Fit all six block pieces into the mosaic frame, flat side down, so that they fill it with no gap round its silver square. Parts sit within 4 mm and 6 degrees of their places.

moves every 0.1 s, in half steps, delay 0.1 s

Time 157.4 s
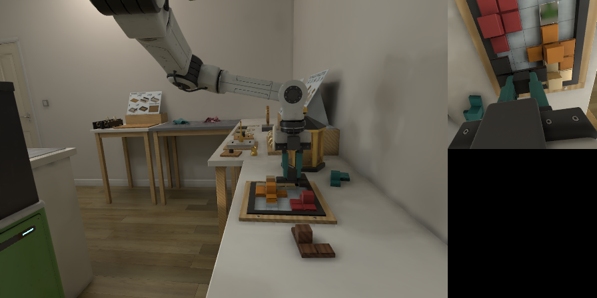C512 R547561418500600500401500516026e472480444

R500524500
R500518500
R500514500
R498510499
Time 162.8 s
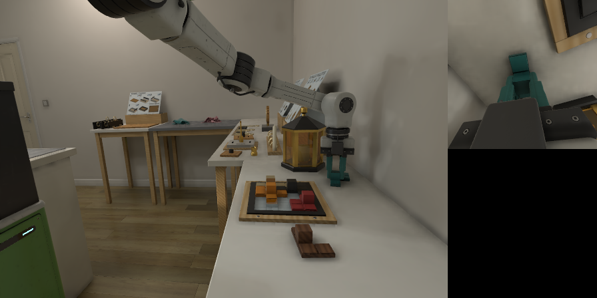C512 R588568437500600500408500539026e510482431

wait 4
R498474499
R496446495
R482424487500498500500
R461422472499494502500e456458538
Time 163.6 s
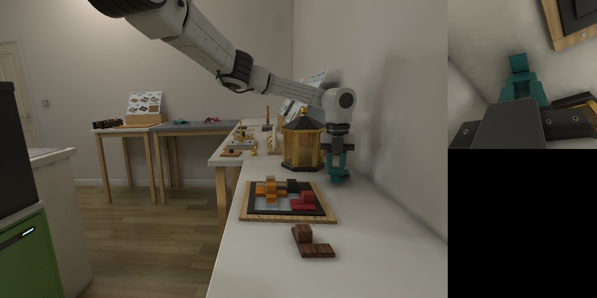C512 R587561436500600500408500538026e506478434

R439438454499492502500e441466539
R423462442499490502500e433482534
R416482435499488502500e430496527
R414492434499488502500e433500522
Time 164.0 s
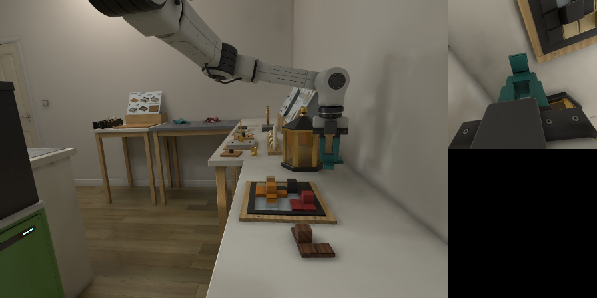C512 R574550426500600501405500533026e493473442

R412498433499488502500e439504516
R412500433499488502500e441506513
R412502433500488500500e444504511
R415502432500488500500
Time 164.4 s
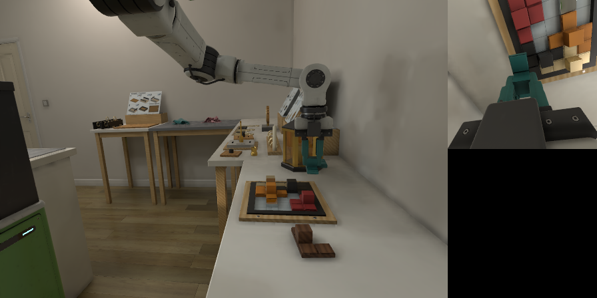C512 R556550413500600501403500524026e480474445

R415506432499490502500
R417512436499492502500
R439522454499494502500
R466528472
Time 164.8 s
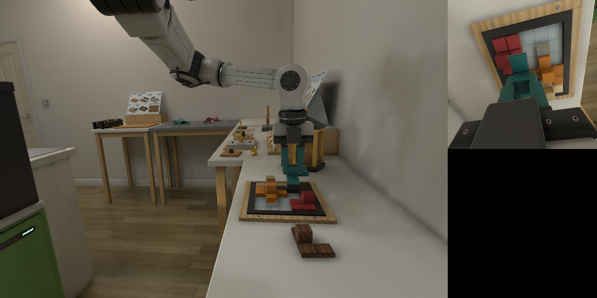C512 R539552400500600501402500518026e471477445

R486522489
hold
R498500499
hold
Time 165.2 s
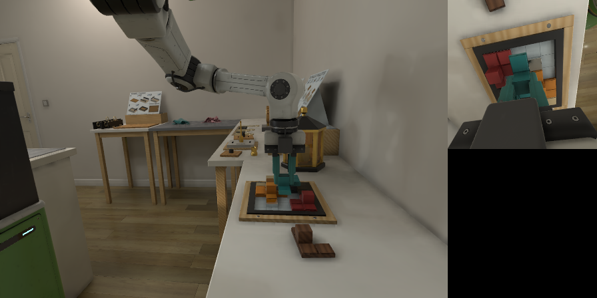C512 R536555397500600500401500517026e470479445

hold
R500518500500498500500
R501536498
R501540498
R502532501
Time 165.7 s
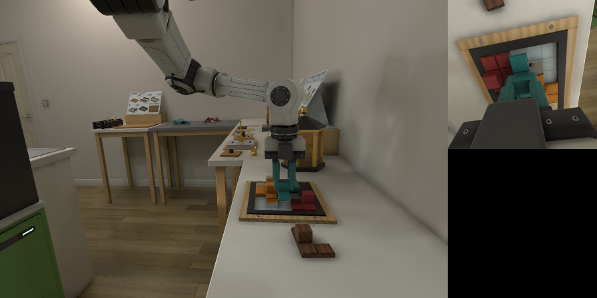C512 R536561397499600500401499516026e471482443

R500524500
R499518502
R500514500
R500510500
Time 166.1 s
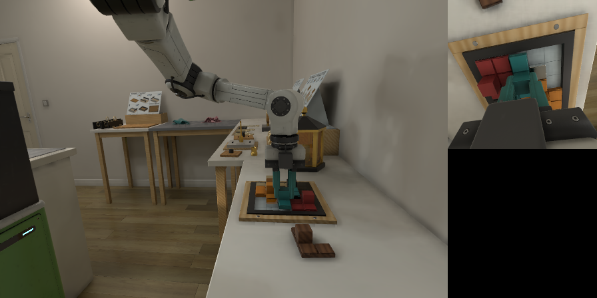C512 R536565397500600500401499516026e471484443

R500508500
R500506500
hold
hold
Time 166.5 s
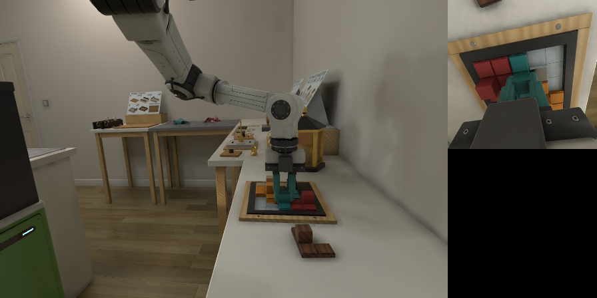C512 R536567397500600500401499516026e471485442

hold
R500500500500500500521
hold
hold
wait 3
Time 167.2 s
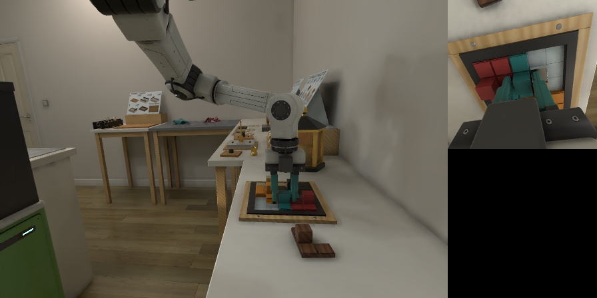C512 R536567397500600500401499516046e471485442

hold
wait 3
R498476499
R499450497
R499432483500498500500
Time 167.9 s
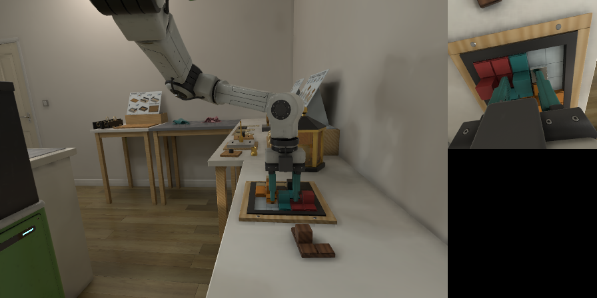C512 R536564397500600500401500516047e471483443

R500430462500496500500
R500446434500496500500
R502468417500494500500
R500486404500494500500
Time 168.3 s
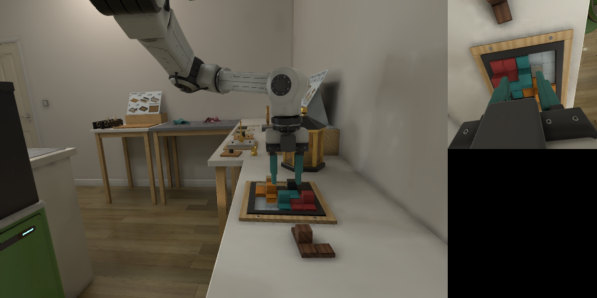C512 R536551387500600500401500513047e478481443

R499494401500492500500
R501498402500492500500
R501500407
R498500422500496500500
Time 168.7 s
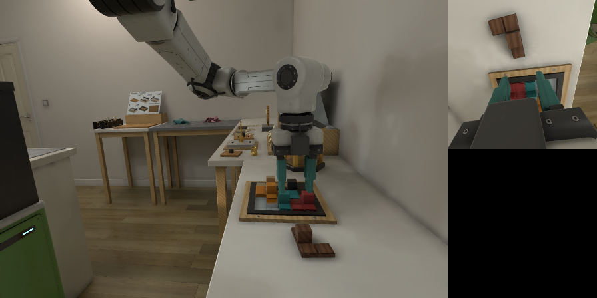C512 R536550367500600501400500508047e493489436

R498500442
R500500469
hold
hold
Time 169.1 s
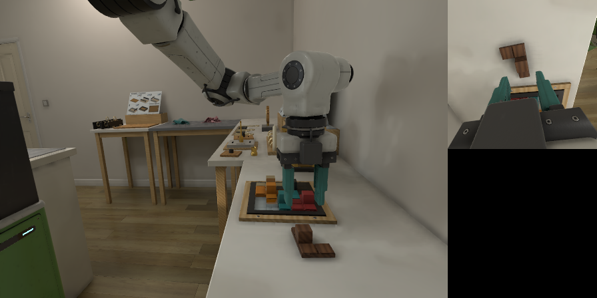C512 R536550357500600501400500507047e500492431

hold
R500526500
R500554500
R500568500
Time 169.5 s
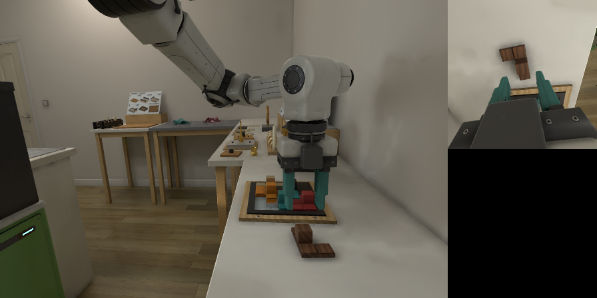C512 R536556357500600501400500507047e498494431

R500564500
R498554499
R498540499
R500522500
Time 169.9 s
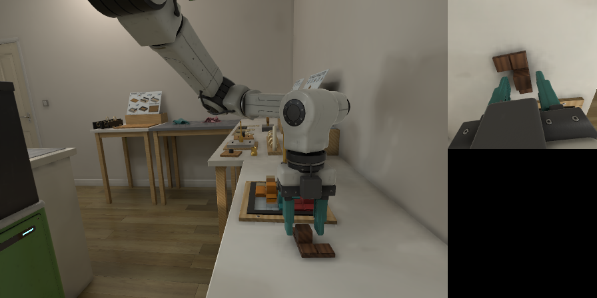C512 R535567357500600501400500507047e496499429

hold
hold
hold
R500498500498500499460
R500498500500500500460
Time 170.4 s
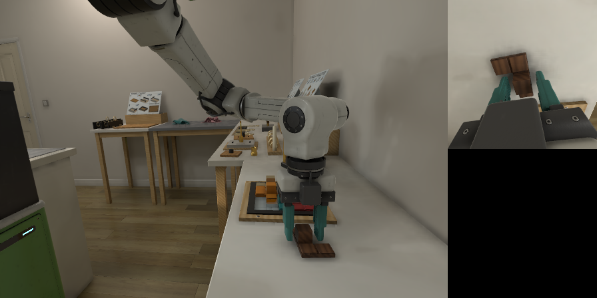C512 R536568357500600500400500507047e496499429

R498500499500500500460
hold
hold
R500498500500500500460
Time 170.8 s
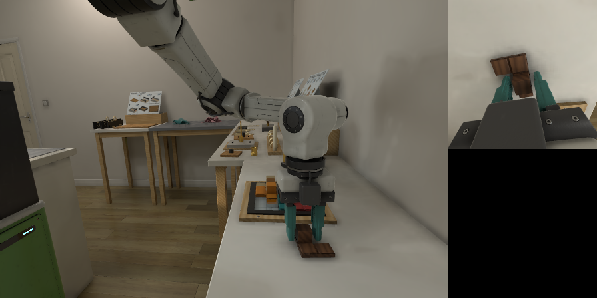C512 R535568357500600500400500507031e496499429

hold
hold
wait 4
R500472500
R500444504
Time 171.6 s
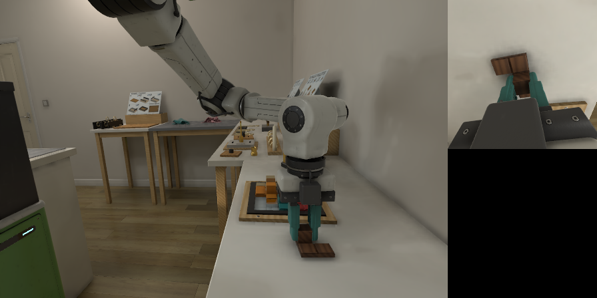C512 R535568357500600500400500507026e496498429

R492424525500502500500
R482422550500504500500
R472440577500506500500
R466464594499506502500
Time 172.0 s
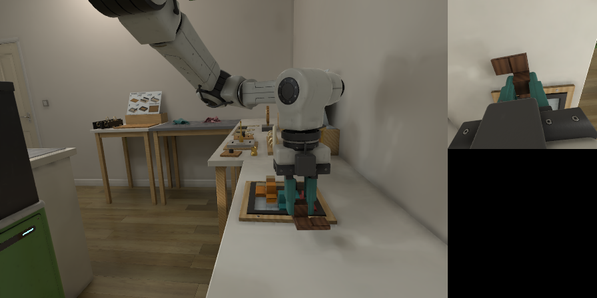C512 R533553364501600500400501509026e490488437

R463484604499506502500
R463496606500508500500
R463504606502508501500
R464510602
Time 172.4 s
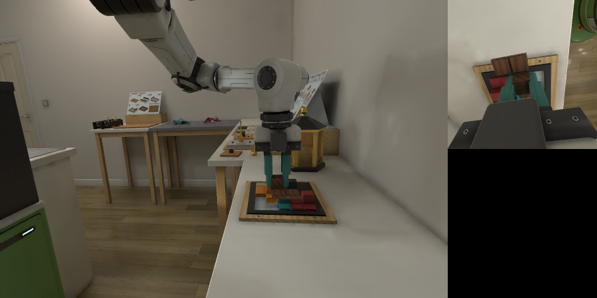C512 R526550386500600500401500514026e467476446

R473522575500502500500
R483530543500502500500
R492522516
R499508506
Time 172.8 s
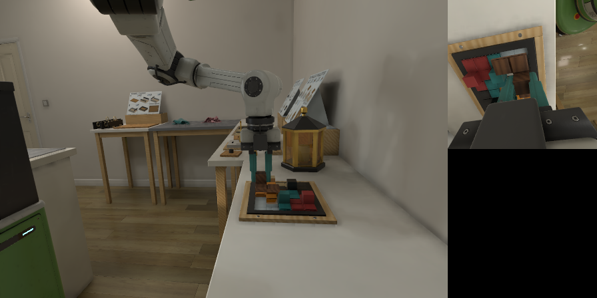C512 R521555399500600500401500516026e457474446

hold
hold
hold
R501518498
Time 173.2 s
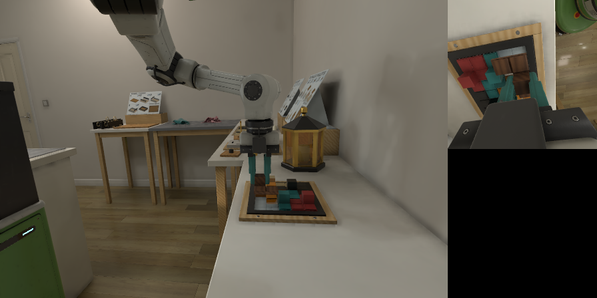C512 R521555400500600500401500516026e457474446

R501534498
R500538500
R500532500
R498526499
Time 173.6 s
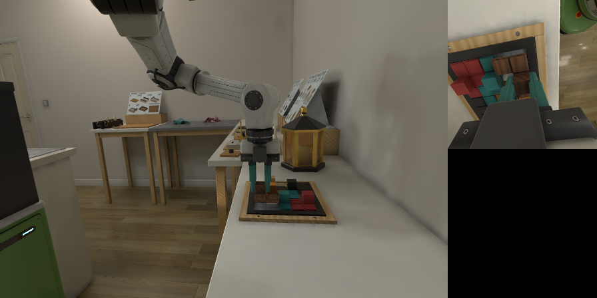C512 R521562400500600500401500516026e457478445

R500518500e494516494
R500512500
R500510500
R500508500
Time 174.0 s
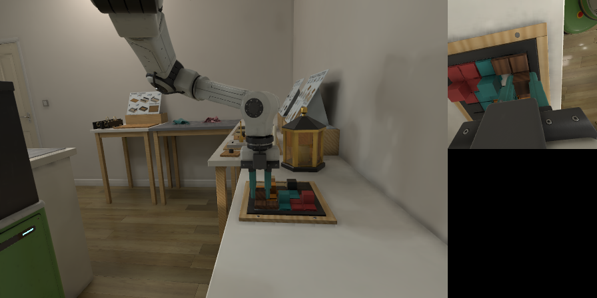C512 R521566400500600500401500516026e457480444

R500506500
hold
hold
hold
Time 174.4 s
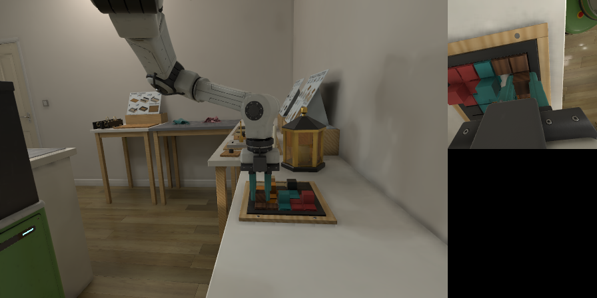C512 R521567400500600500401500516026e457481444

R500500500500500500521
hold
hold
hold
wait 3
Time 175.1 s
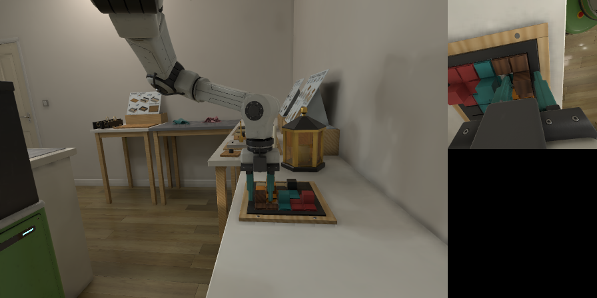C512 R521567400500600500401500516047e457481444

hold
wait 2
R500474500
R500444500
R503418502
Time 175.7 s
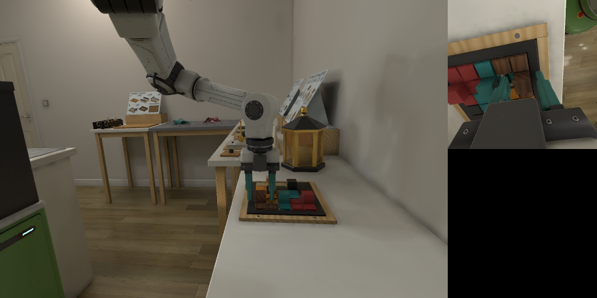C512 R521563400500600500401500516047e457478445

R510404506
R522400514500500500500
R534406518
R536424517
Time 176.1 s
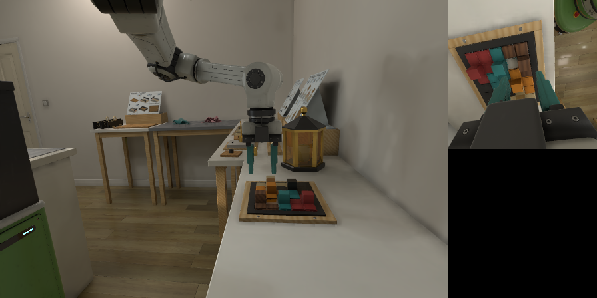C512 R524544402500600500401500516047e459466448

R528446515
R516472508
R505490503
hold
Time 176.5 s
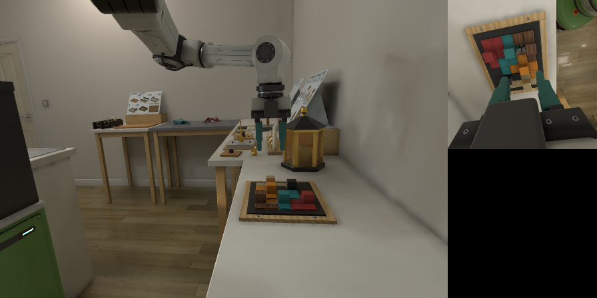C512 R529534404500600500401500516047e461462449

hold
hold
hold
hold
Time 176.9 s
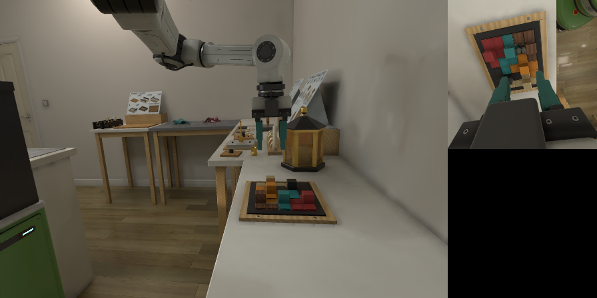C512 R529534404500600500401500516047e461462449

hold
hold
hold
hold
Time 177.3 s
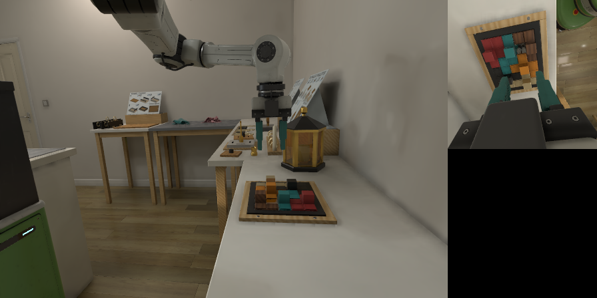C512 R529534404500600500401500516047e461462449

done
